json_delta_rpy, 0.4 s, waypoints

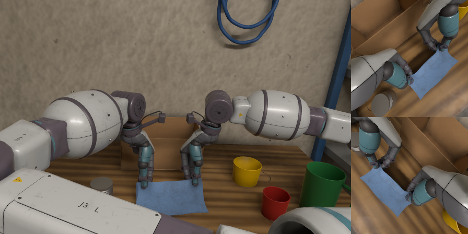R 657 257 939, -46 -4 -88, 81 38 -44, 0, tips 22 51 152, 30 70 154, 6 68 153. L 640 412 940, -47 -5 -88, -87 21 45, 0, tips 22 -51 152, 29 -71 154, 6 -67 153. Camera -117 417 1447, 93 -11 -35, -9 -99 7

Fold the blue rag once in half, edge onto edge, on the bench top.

{"right": {"position": {"x": 25.0, "y": 1.6, "z": -30.6}, "rotation": {"roll": 0.0, "pitch": -0.3, "yaw": -0.1}, "thumb": {"thumb_x": 1.0, "thumb_y": 8.9, "thumb_z": -3.2}, "index": {"index_x": -0.1, "index_y": -8.5, "index_z": -3.2}, "middle": {"middle_x": 0.1, "middle_y": -1.7, "middle_z": -0.7}}, "left": {"position": {"x": 24.9, "y": 3.3, "z": -30.9}, "rotation": {"roll": 0.0, "pitch": -0.3, "yaw": 0.1}, "thumb": {"thumb_x": 0.8, "thumb_y": -9.1, "thumb_z": -3.1}, "index": {"index_x": -0.4, "index_y": 8.9, "index_z": -3.0}, "middle": {"middle_x": 0.1, "middle_y": 0.5, "middle_z": -0.3}}}
